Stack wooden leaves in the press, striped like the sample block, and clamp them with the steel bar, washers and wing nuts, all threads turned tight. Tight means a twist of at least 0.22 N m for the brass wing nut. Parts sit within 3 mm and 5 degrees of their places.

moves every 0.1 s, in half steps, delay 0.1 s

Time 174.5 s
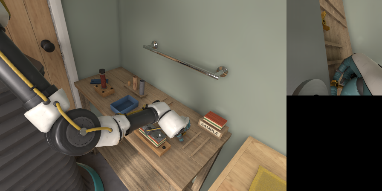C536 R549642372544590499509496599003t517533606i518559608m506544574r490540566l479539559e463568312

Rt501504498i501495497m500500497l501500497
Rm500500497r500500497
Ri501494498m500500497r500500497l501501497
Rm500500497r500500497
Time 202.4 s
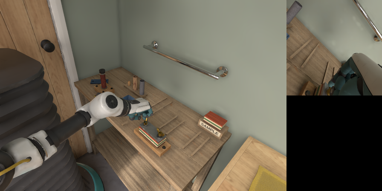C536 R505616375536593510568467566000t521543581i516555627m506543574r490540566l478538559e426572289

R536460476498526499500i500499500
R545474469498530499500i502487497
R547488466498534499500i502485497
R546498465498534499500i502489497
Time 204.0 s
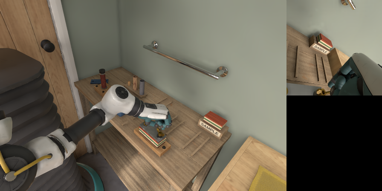C536 R521614356537592490591466524000t521544580i517548625m506543574r490540566l478538559e434571289

R477520495
R493524500
R499518502
hold
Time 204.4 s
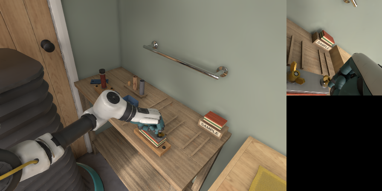C536 R517618355537592490591466524000t521544580i517548625m506543574r490540566l478538559e430572289

hold
hold
R501498522
R504498538
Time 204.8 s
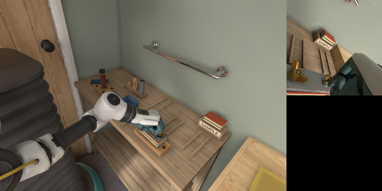C536 R517619356537592490591466525000t521544580i517548625m506543574r490540566l478538559e430573291

R520498536
R537496523
R544498501i499503501
R536498480
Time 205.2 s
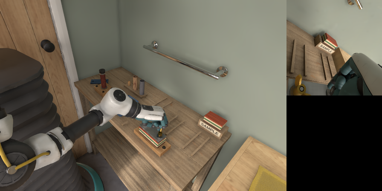C536 R523619361537593490591466525000t521544580i518544623m506543574r490540566l478538559e434575296

R519498462i499506502
R499498457i499505502
R476498464i499505501
R460498477
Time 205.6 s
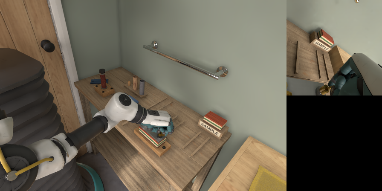C536 R524619353537593491591466525000t521544580i517551625m506543574r490540566l478538559e437569287

R455498500i500501500
R460498522
R476498539i501496499
R497498550i501495499
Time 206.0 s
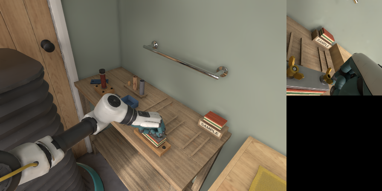C536 R516619354537592489591466524000t521544580i516553626m506543574r490540566l478538559e429572289

R520498550i501496499
R537498535i501495499
R544498509500500500500
R541498483i500499500
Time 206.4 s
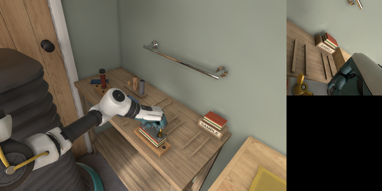C536 R522619361537592490591466524000t521544580i518543623m506543574r490540566l478538559e433575297

R524498465i499503501
R503498457i499505502
R479498461i499504501
R463498472i499504501
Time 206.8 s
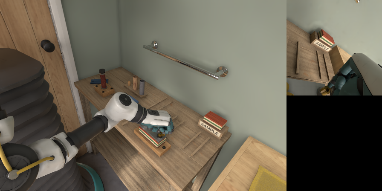C536 R524619353537593490591466524000t521544580i517547624m506543574r490540566l478538559e437570288

R457498494i499503501
R455498515i499504501
R469498535i500502500
R487500546i500498499
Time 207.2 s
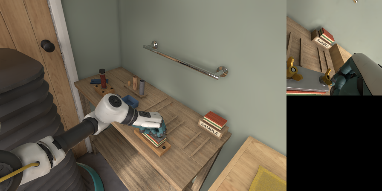C536 R517619354537592490591466524000t521544580i517551625m506543574r490540566l478538559e430572289

R513500548
R532498536
R544496513i499503501
R542498489
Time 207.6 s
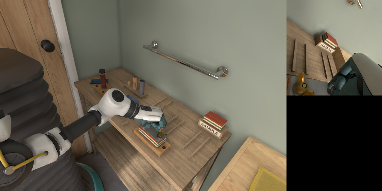C536 R522619361537592490591466524000t521544580i518544623m506543574r490540566l478538559e432575297

R529498469i499504501
R508498458i499505501
R485498460
R467498470i499505502
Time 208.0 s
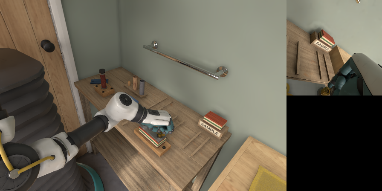C536 R525619354537593490591466524000t521544580i517547624m506543574r490540566l478538559e437570289

R455498489i499505502
R453500511i499504501
R465500533
R486498545i501494499
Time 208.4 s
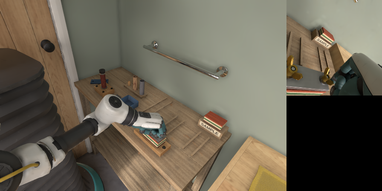C536 R517620353537592489591466524000t521544580i516555626m506543574r490540566l478538559e430572289

R509498550i501492498
R530500542i500499500
R543498522i500501500
R544496497
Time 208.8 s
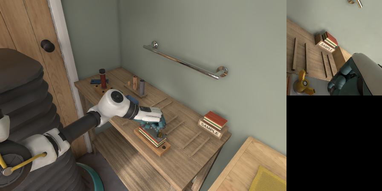C536 R521620361537593490591467524000t521544580i518546624m506543574r490540566l478538559e432575297

R531496472
R514498459i499506502
R490498459t500501500
R472498466i499504501
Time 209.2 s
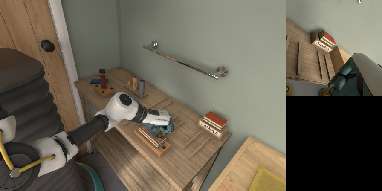C536 R525620354537593490591466524000t521544580i517548625m506543574r490540566l478538559e437570290

R457498485i499502501
R455498505
R464498527
R481498542i500499500
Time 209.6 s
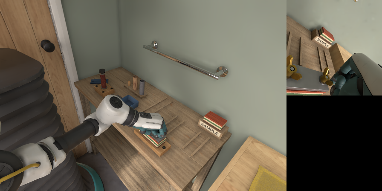C536 R517620353537592489591466524000t521544580i516554626m506543574r490540566l478538559e430571288

R504498547i500498499
R524498541i500498500
R534498526i500498499
R534498510
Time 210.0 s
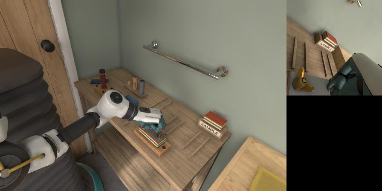C536 R520620360537593490591467524000t521544580i518543623m506543574r490540566l478538559e431575296

R528498496i499502501
R521498492i499507503
R514498492
Ri498512505
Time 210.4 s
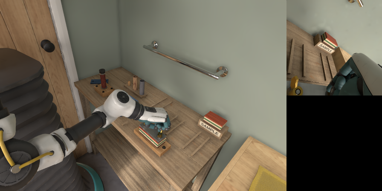C536 R523620360536593491591467524000t521542581i519537620m506543574r490540566l478538559e434574296

Ri497515505
Ri497516506
R511498493i496517506
R516496486i496519506
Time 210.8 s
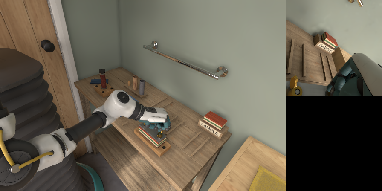C536 R524620360536593491591467524000t521542581i519537620m506543574r490540566l478538559e435574295

R523498479i496521507
R520498479i496523507
Ri495526508
Ri495528509
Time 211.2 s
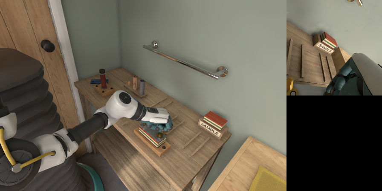C536 R525620360536593492591467524000t521542581i520535619m506543574r490540566l478538559e436573294

Ri494530509
R511498483i494531509
R495498492i494534509
R479494503i494532509
R479480508i494531507
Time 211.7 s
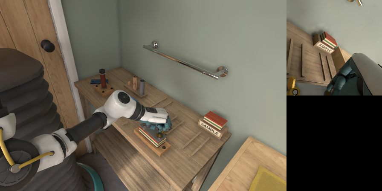C536 R522620360536593491591467523000t521544581i518545623m506543574r490540566l478538559e433574295

R483462508i495529505
R475442506i496523503
R463428503i497514501
R448426503i501490498
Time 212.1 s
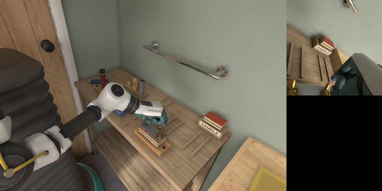C536 R517609360537592490591466524000t521544580i514567628m506543574r490540566l478538559e431574293

R440426502i502485497
R447436502i502488498
R458452502i501494498
R477474502
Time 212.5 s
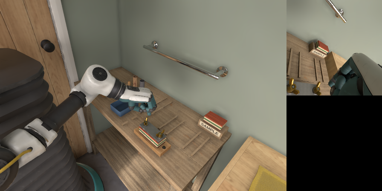C536 R506596361537592490591466524000t521544580i517549625m506543574r490540566l478538559e423575293

hold
hold
hold
Ri500498500
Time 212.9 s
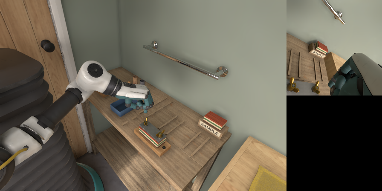C536 R505596361537592490591466524000t521544580i517548624m506543574r490540566l478538559e422575293

Rt500500508i499506502m500500504r500500501
Rt498491529i499526505m499503521r500499513l500498506
Rt495467542i501542503m498524542r499511539l500501527
Rt495449532i502544498m498555543r498547552l497525546
Rt497456514i504531496m499551527r498564538l493555538
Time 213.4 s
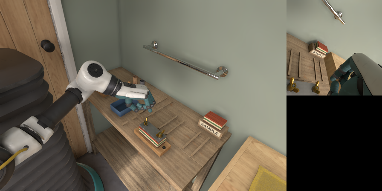C536 R505596361537592490591466524028t518525619i517581629m505556609r489543596l479536579e422575294

Rt499474500i504518496m500537507r499546514l493559514
Rt499489498m500516500r500524500l499536498
Rr500510498l501516495
Rm500503500
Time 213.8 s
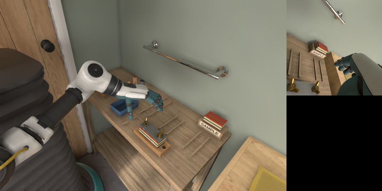C536 R505596361537592490591466524096t515488623i521606624m504605625r488602623l472599605e422575294

Rl500505497
Rr500501500
hold
hold
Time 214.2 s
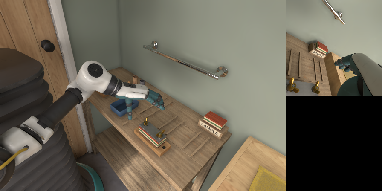C536 R505596361537592490591466524096t515488623i521606624m504606625r487607621l473602603e422575294

hold
hold
hold
hold
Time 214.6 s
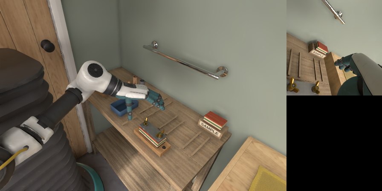C536 R505596361537592490591466524096t515488623i521606624m504606625r487607622l473602603e422575294

done
